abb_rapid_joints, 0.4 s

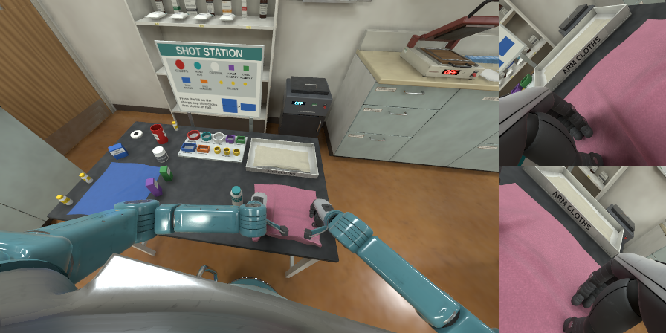R joints 17 36 -49 117 4 -71 52, 402 -160 16, 1 -1 -100, 100 10 0, 21, tips 15 29 125, 21 60 126, 4 70 126. L joints 38 20 -79 108 -1 -91 84, 382 38 15, 0 0 -100, -100 -9 0, 26, tips 15 -26 125, 21 -64 125, 5 -71 125. Torso joints 358. Base. Camera 124 17 608, 61 14 -78, 22 -98 0
T_ROB_R: MoveAbsJ [16.9,36.2,-48.7,116.6,3.6,-70.9,52.2], vmax, fine, tool0;
T_ROB_R: g_MoveTo 21.4;
T_ROB_R: Set_thumb [15.0,28.7,125.0];
T_ROB_R: Set_index [21.1,60.4,125.7];
T_ROB_R: Set_middle [4.0,69.7,125.6];
T_ROB_L: MoveAbsJ [37.6,19.7,-78.9,107.8,-1.1,-90.9,83.8], vmax, fine, tool0;
T_ROB_L: g_MoveTo 26.1;
T_ROB_L: Set_thumb [14.7,-26.3,124.9];
T_ROB_L: Set_index [20.8,-63.6,125.2];
T_ROB_L: Set_middle [4.6,-71.1,125.4];
Set_torso [357.7];
Set_base [0.0,0.0,0.0];

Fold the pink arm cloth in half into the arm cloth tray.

T_ROB_R: MoveAbsJ [16.9,36.2,-48.8,116.2,3.8,-70.7,52.1], vmax, fine, tool0;
T_ROB_R: g_MoveTo 12.3;
T_ROB_R: Set_thumb [14.7,32.2,124.3];
T_ROB_R: Set_index [21.1,50.1,125.0];
T_ROB_R: Set_middle [4.0,69.0,125.5];
T_ROB_L: MoveAbsJ [37.5,19.7,-79.0,107.3,-1.1,-90.5,83.8], vmax, fine, tool0;
T_ROB_L: g_MoveTo 18.9;
T_ROB_L: Set_thumb [15.4,-29.3,124.2];
T_ROB_L: Set_index [20.8,-56.0,125.3];
T_ROB_L: Set_middle [4.8,-70.5,125.4];
Set_base [0.0,0.1,0.0];
